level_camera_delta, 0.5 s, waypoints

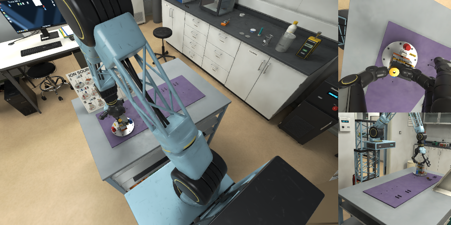R -302 788 536, 0 100 0, -80 0 60, 28, tips 0 -27 158, 30 107 170, 0 24 160, -30 106 172. Base. Camera 913, 0 80 61, 100 0 0

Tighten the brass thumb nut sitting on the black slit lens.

R500500500500375500499t500501500i500517488m500501500r500513490 B500500500
